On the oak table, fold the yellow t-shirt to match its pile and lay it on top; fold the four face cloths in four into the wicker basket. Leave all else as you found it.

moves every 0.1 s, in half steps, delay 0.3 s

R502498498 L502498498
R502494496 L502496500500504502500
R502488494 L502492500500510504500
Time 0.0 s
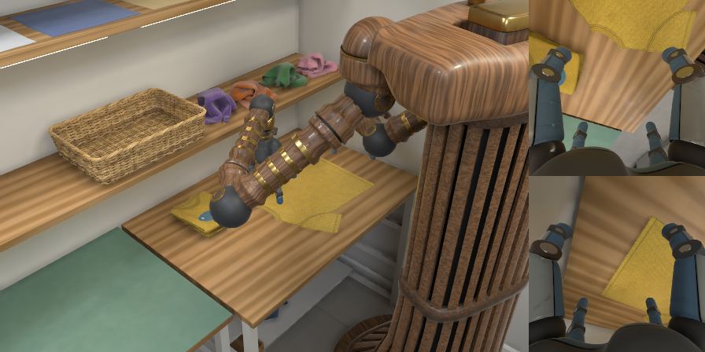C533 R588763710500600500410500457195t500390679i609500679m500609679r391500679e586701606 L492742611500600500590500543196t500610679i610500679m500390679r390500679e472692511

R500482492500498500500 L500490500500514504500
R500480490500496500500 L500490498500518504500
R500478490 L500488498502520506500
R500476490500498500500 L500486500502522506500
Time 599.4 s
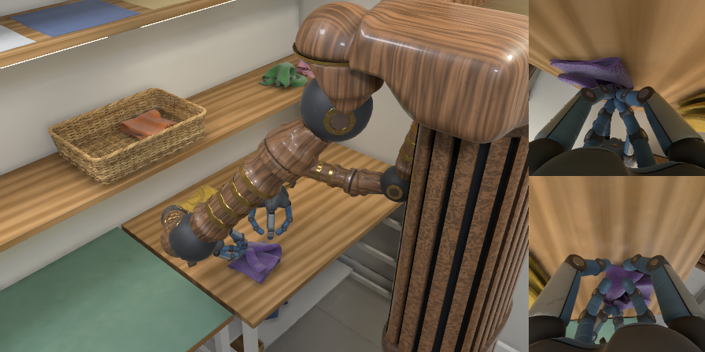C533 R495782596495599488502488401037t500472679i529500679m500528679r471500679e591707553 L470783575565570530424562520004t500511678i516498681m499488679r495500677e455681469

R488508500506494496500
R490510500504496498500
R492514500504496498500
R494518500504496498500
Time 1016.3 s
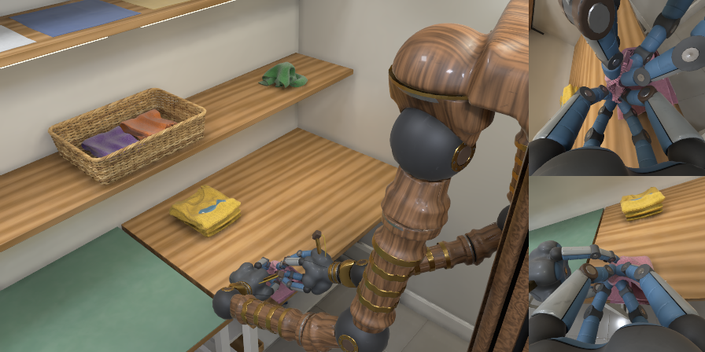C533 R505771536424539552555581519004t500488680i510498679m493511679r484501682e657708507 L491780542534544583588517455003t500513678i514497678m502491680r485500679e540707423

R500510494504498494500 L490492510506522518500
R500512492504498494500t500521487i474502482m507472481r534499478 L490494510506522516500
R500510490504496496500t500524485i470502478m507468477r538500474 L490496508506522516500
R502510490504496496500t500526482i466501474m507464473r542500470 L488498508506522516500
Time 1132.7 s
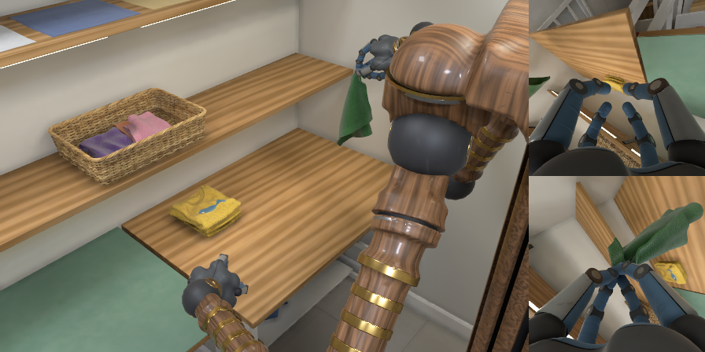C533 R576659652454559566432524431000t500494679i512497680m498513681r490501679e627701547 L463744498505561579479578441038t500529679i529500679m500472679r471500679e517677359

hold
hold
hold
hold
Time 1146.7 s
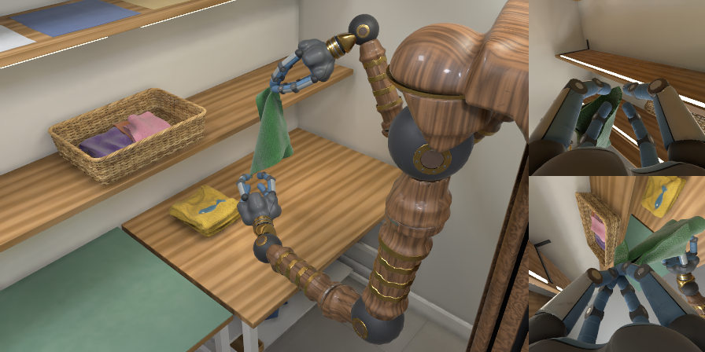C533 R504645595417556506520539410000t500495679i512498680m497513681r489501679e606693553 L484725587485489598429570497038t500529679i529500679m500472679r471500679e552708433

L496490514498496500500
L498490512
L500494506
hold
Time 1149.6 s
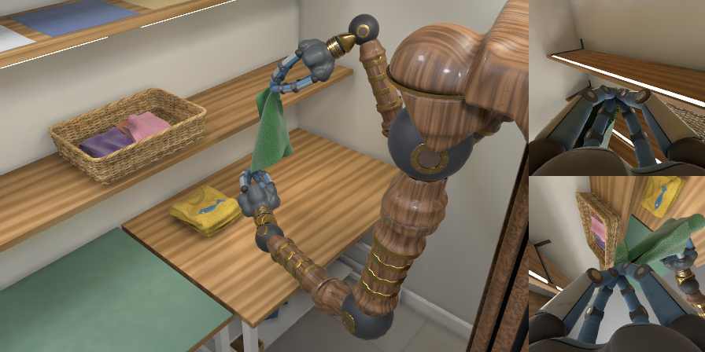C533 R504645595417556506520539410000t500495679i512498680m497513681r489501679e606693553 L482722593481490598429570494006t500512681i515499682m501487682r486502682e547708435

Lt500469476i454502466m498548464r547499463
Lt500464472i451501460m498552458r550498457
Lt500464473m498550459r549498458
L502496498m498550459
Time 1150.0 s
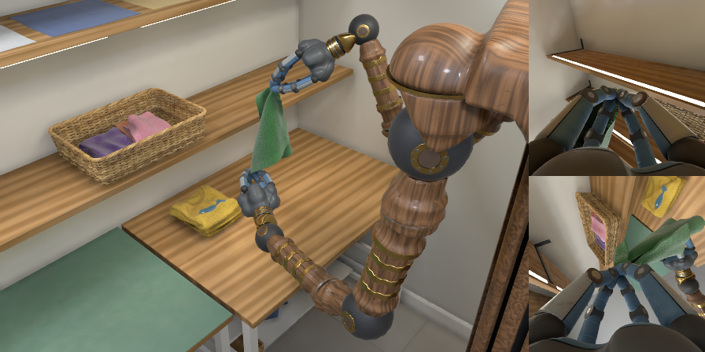C533 R504645595417556506520539410000t500495679i512498680m497513681r489501679e606693553 L482722593481490598429570494002t500510681i513500680m502488681r488502681e547708435

hold
hold
hold
hold
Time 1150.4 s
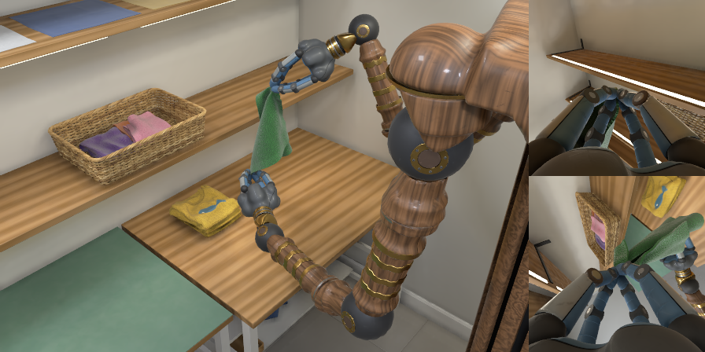C533 R504645595417556506520539410000t500495679i512498680m497513681r489501679e606693553 L482722593481490598429571494001t500511681i512501680m502490681r489503681e547708435

hold
L502496496
hold
hold
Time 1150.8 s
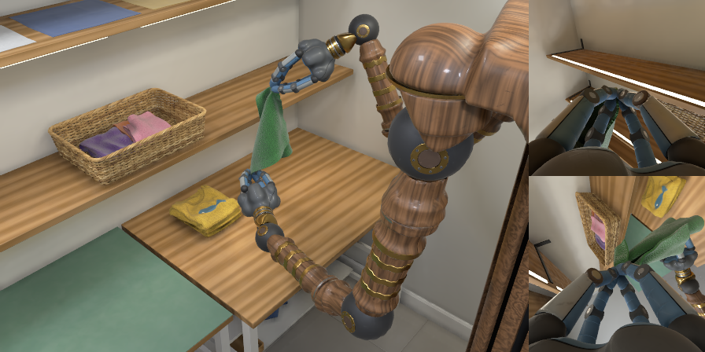C533 R504645595417556506520539410000t500495679i512498680m497513681r489501679e606693553 L482722593481490598429571494001t500511681i512501680m502490681r489503681e547708435

hold
hold
hold
hold
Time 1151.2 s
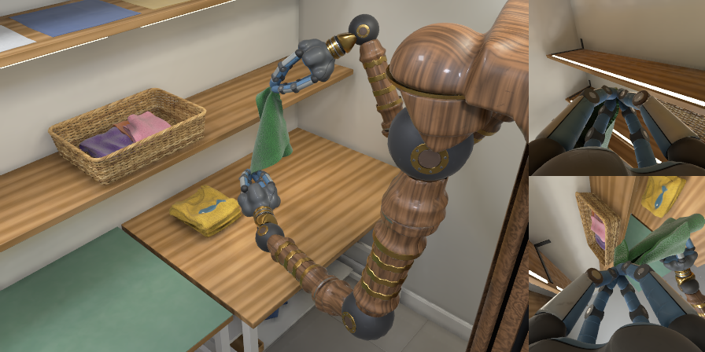C533 R504645595417556506520539410000t500495679i512498680m497513681r489501679e606693553 L482722592481490598429571494001t500511681i512501680m502490681r489503681e547708435

L500496498
R504500502 L500494496
R510504512498502500500 L498486492496498502500
R514508520496506500500 L496478488492498504500
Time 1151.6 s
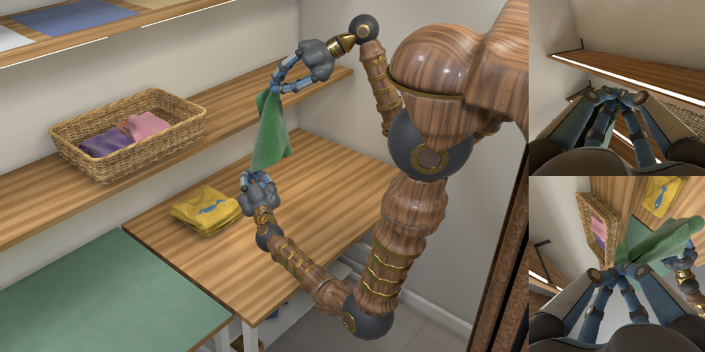C533 R504645595417556506520539410000t500495679i512498680m497513681r489501679e606693553 L482722593481490598429571494001t500511681i512501680m502490681r489503681e547708435

R516510524496506500500 L494476486488498506500
R516510526496506500500 L490474486488496506500
R518510528496508500500 L490470486488496508500
R518512530496508500500 L490470484486498508500
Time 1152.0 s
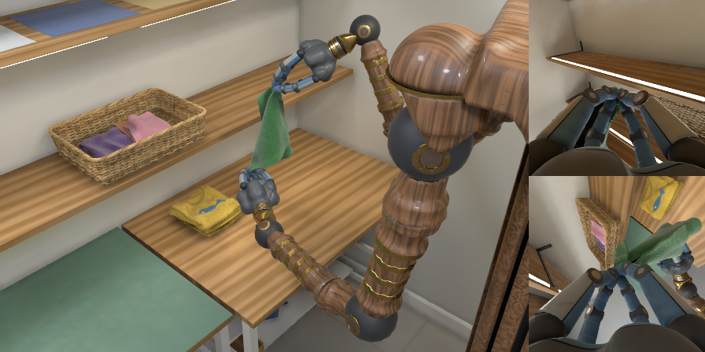C533 R506647598417556507517537409000t500495679i512498680m497513681r489501679e607693553 L481719591480494598428569490001t500511681i512501680m502490681r489503681e549708434

R520514530496508500500 L490468484484498508500
R520516530496510500500 L488466484484496510500
R520516532496510500500 L488464482484496510500
R520518534494510502500 L490464482482498510500
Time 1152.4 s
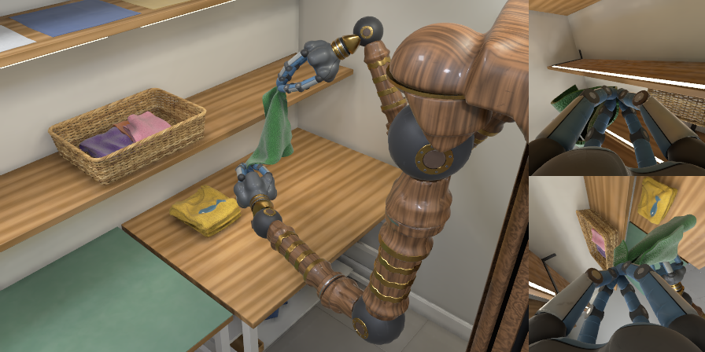C533 R509650605418556510512534407000t500495679i512498680m497513681r489502679e609694554 L479713588478503598425563482001t500511681i512501680m502490681r489503681e552708433

R520520534494510502500 L490466482482498510500
R520522532494510502500 L490464482482498512500
R520524532492510502500 L490464482480500512500
R520526532492512502500 L492464484480500512500
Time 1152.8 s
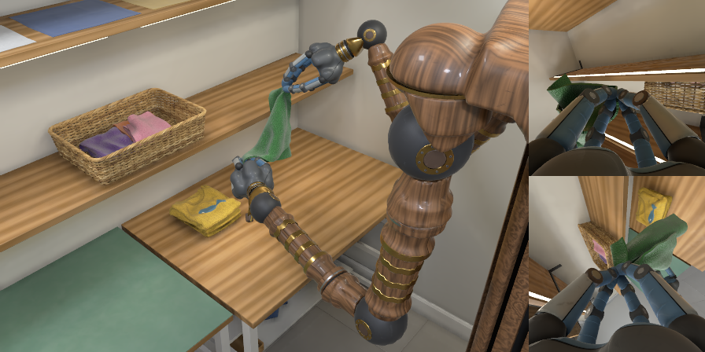C533 R514654613418556514505530405000t500495679i512498680m497513681r490502679e612695553 L476706585476514596421554472001t500511681i512501680m502490681r489503681e554708432

R518528530492512502500 L494464486480500514500
R516532526490512504500 L496464486478502514500
R516536522490512504500 L498466488478502514500
R516538520490514506500 L500468490478502514500
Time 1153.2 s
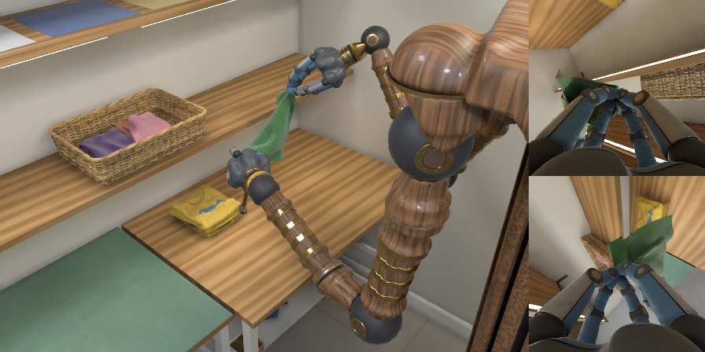C533 R518660621419556517497524403000t500495679i512498680m497513681r490502679e615697552 L474699581473525593416542465001t500511681i513501681m502490681r489503681e551708433

R514542516490514506500 L502470490478504514500
R512546514488514506500 L502470490478504514500
R510548510488514508500 L504470492478504514500
R508548506488516510500 L506474492478504514500
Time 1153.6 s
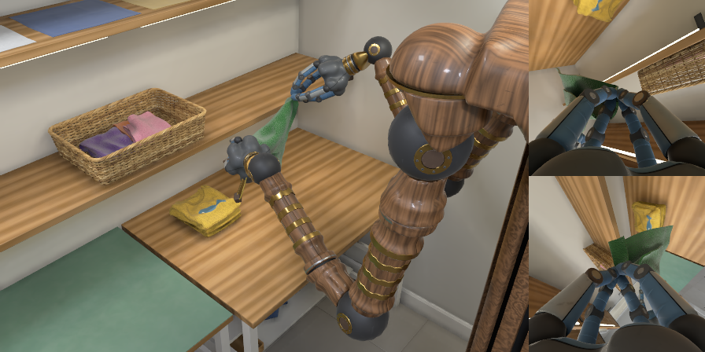C533 R521669627419555520487516402000t500495679i512497680m497513681r490502679e619699548 L473692579471538588412526460001t500511681i513501681m502490681r489503681e544707434

R508550504486516510500 L506474492478504516500
R506552500486514510500 L508474494478504516500
R504552498488514510500 L510476496478506514500
R502552494488512510500 L510480496478506512500
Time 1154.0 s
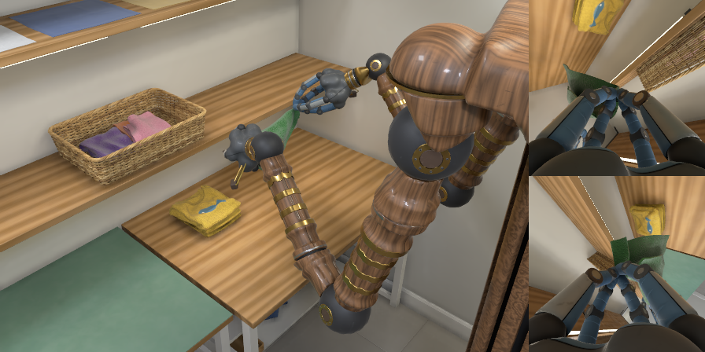C533 R523680629418552524475505403000t500495679i512497680m497513681r490502679e624703541 L474687577469549582409509460001t500511681i512500681m502490681r489503681e535705437

R500554490486512510500 L510480498478506512500
R498554490486512510500 L510480498480506512500
R498552488486510510500 L508482498480506512500i452500459
R498552484486510510500r544498463 L508482498482506512500
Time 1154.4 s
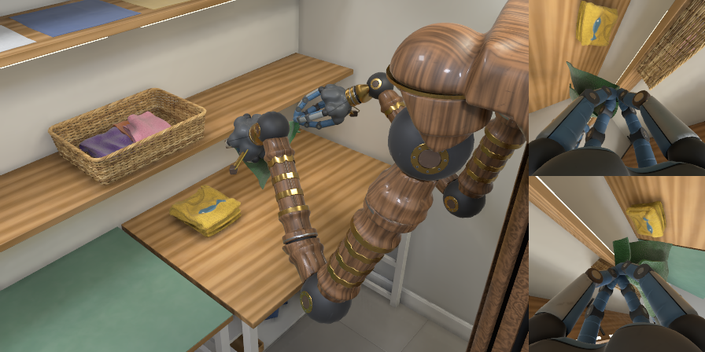C533 R523692629416548526466493406000t500495679i512497680m498513681r490502679e630706532 L476683576466558574407493463001t500511681i512500681m501490681r489503681e526702442

R496550482488510510500 L508484498484506512500
R494548480488510512500 L510486498484504510500
R492546478488508512500 L510486498484504508500
R492544476488508512500 L508486498486506508500
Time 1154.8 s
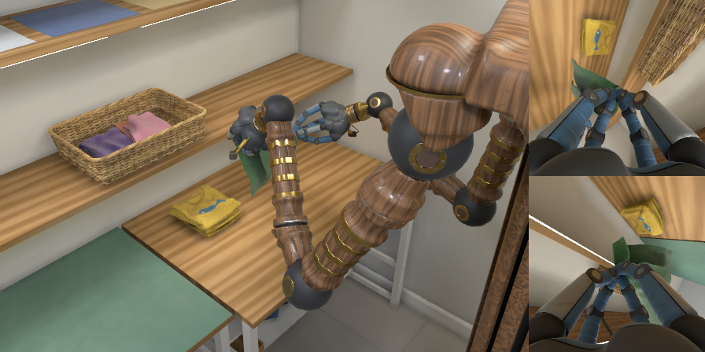C533 R522704627415545528460480411000t500495679i512497680m498513681r490502679e634707525 L477679576463565567407479469001t500510681i512500681m501490681r489503681e517697447

R490544474488508512500 L506490498488506508500
R488542474490508512500 L506492498490502506500
R488540472490508512500 L504494496
R488538472488508512500
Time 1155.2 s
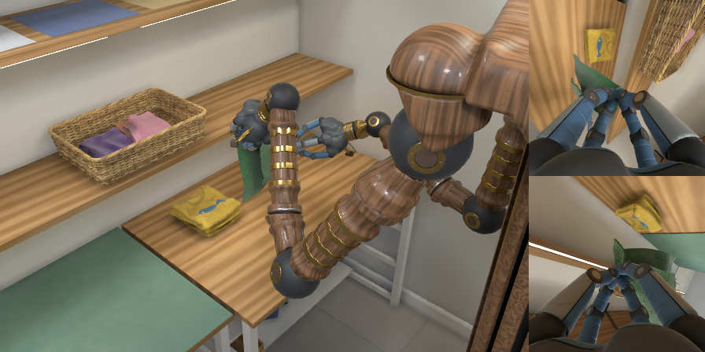C533 R520714623413540530456468416000t500495679i512497680m498513681r490502679e639709518 L479677576461569561408470476001t500510681i512500681m501490681r489503681e510693451

R486536470490506512500 L500498498500502500500
R484532470492506510500 L500498498
R484532470492506508500
R482528470490504510500
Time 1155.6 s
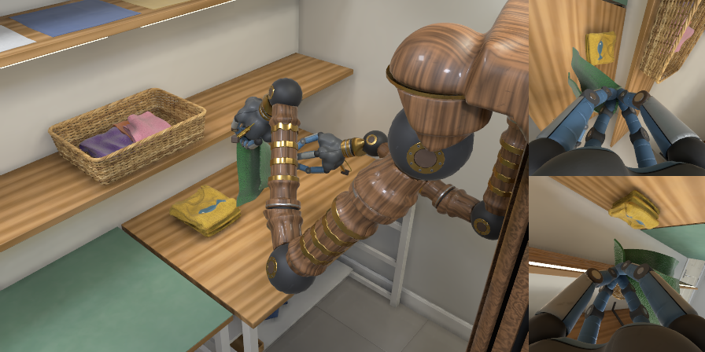C533 R517723617412534532455457422000t500495679i512497680m498513681r490502679e643709513 L479676576460571559408467477001t500510681i512500681m501490681r489503681e508692453

R482526470492504510500
R484524470492504508500
R484524470492504506500
R482520472494502506500
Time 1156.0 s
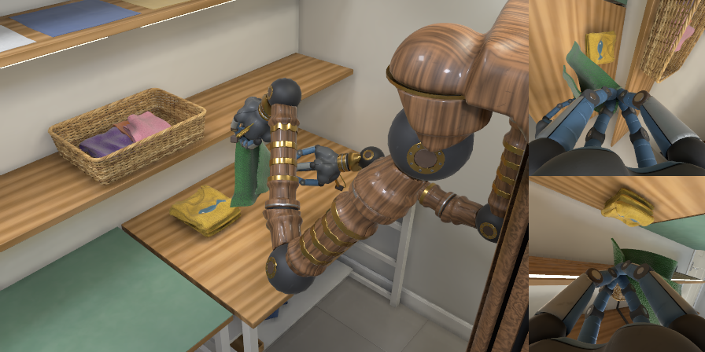C533 R512730611410530533456448427000t500495679i512497680m498513681r490502679e645709510 L479676576461571559408467478001t500510681i512500681m501490681r489503681e508691453

R482520472494502506500
R484518474494502506500
R486516474494502506500
R486514476496502506500
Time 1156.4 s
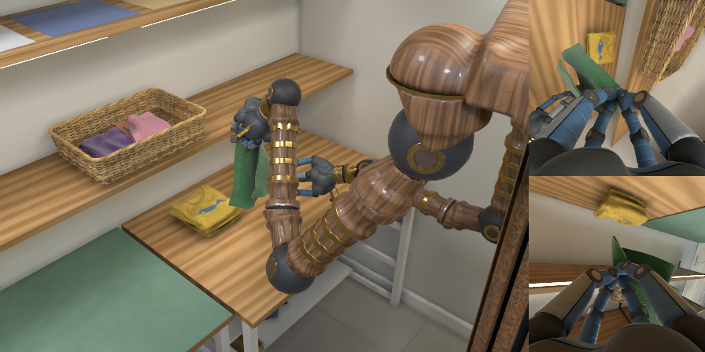C533 R508735605410528533457442431000t500495679i512497680m498513681r490502679e646709508 L479676576461571559408467478001t500510681i512500681m501490681r489503681e508691453

R488514478496502506500
R492512482496500504500
hold
R500500498
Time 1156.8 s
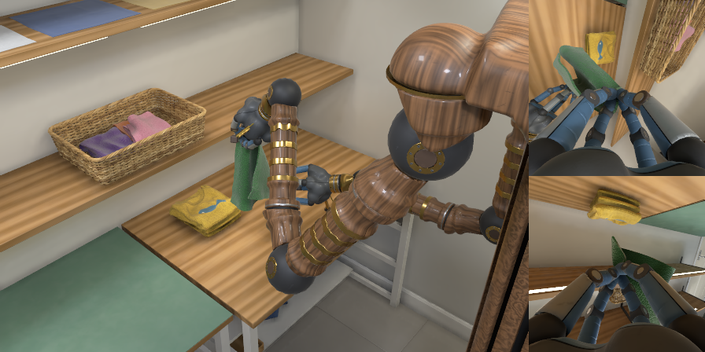C533 R505739600409525534458438434000t500495679i512497680m498513681r490502679e646709507 L479676576461571559408467478001t500510681i512500681m501490681r489503681e508691453

hold
hold
hold
hold
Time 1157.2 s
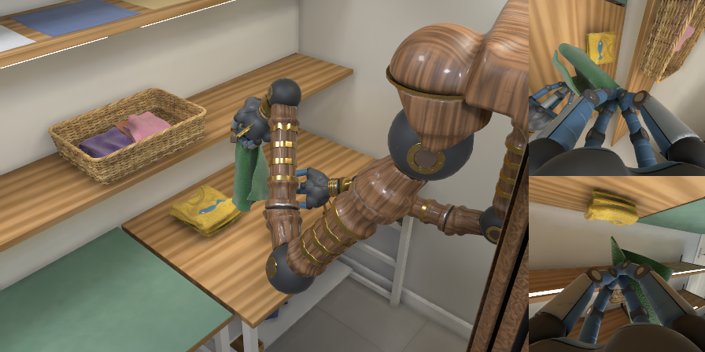C533 R504740598409524533459436435000t500495679i512497680m498513681r490502679e646709507 L479676576461571559408467478001t500510681i512500681m501490681r489503681e508691453

R500496498 L504500500
hold
hold
hold
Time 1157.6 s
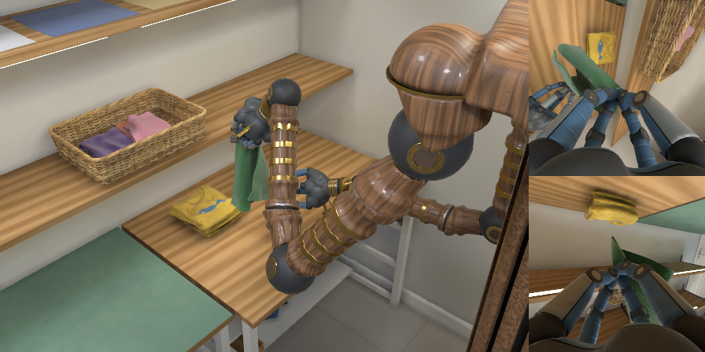C533 R504740598409524533459436435000t500495679i512497680m498513681r490502679e646709507 L479676576461571559408467478001t500510681i512500681m501490681r489503681e508691453

hold
hold
hold
hold
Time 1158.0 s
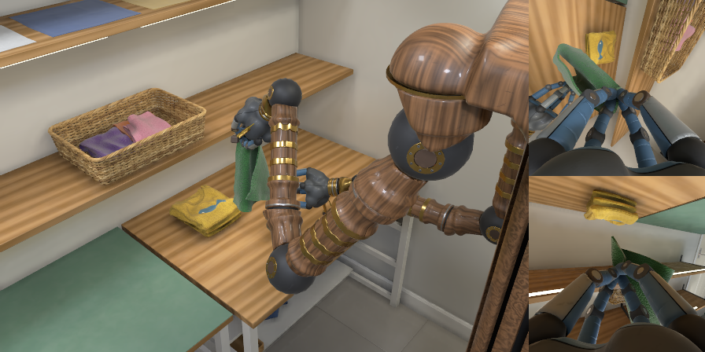C533 R503740598409524533459436435000t500495679i512497680m498513681r490502679e646709507 L479676576461571559408467478001t500510681i512500681m501490681r489503681e508691453

hold
hold
hold
hold
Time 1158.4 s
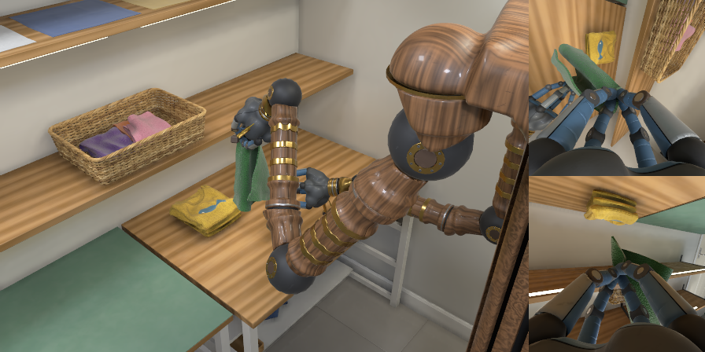C533 R503740598409524533459436435000t500495679i512497680m498513681r490502679e646709507 L479676576461571559408467478001t500510681i512500681m501490681r489503681e508691453

hold
hold
hold
hold
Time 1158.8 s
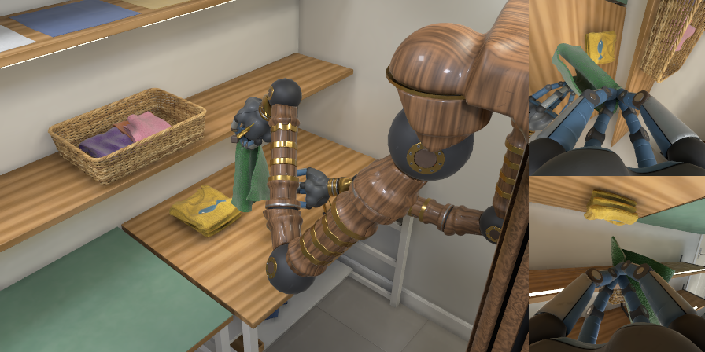C533 R503740598409524533459436435000t500495679i512497680m498513681r490502679e646709507 L479676576461571559408467478001t500510681i512500681m501490681r489503681e508691453

hold
hold
hold
hold
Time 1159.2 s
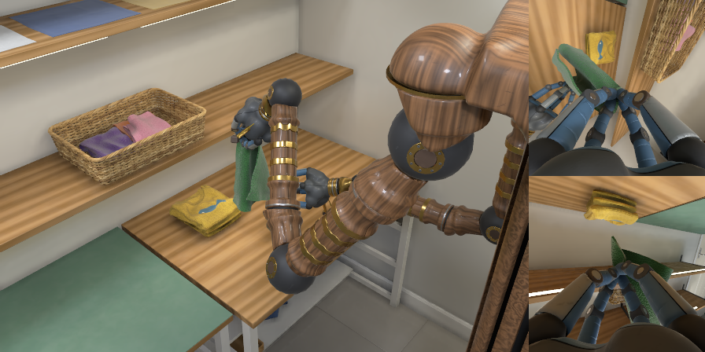C533 R503740598409524533459436435000t500495679i512497680m498513681r490502679e646709507 L479676576461571559408467478001t500510681i512500681m501490681r489503681e508691453

R494502494t500528478i457503465m502455463r540498467 L502498498502496498500
R488504490t500507492i477503481m502475480r520498483 L502496500504492494500
R486506488t500486498i505503495m502504495r493498496 L502496502504490492500
R486504488t500478501i517504499m502517498r481498500 L504496502504490492500
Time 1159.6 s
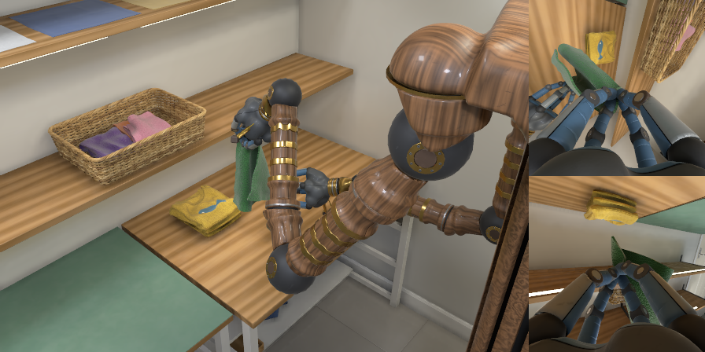C533 R503740598409524533459436435000t500495679i512497680m498513681r490502679e646709507 L479676576461571559408467478001t500510681i512500681m501490681r489503681e508691453

R484504488t500479502i519505501m502519500 L504496502506488492500
R484504488t500485502i517503503m501518502 L502496502506488492500
R486506488t500495500i506500501m500506501 L504496502506488490500
R488506488i500500501 L504494502506486490500
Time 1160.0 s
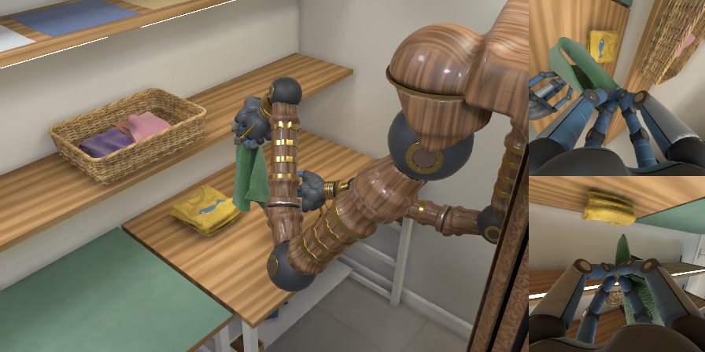C533 R500742596409524533459436435022t500479678i521499677m500521677r480500676e645709508 L480676577460571558408474470001t500510681i512500681m501490681r489503681e509691455

R498502490m499498500 L504496502508484490500
R510498492500502500500 L504496504508484488500
R516498492m500499500 L504494504508484488500
R516498490500502502500 L502494502508484488500
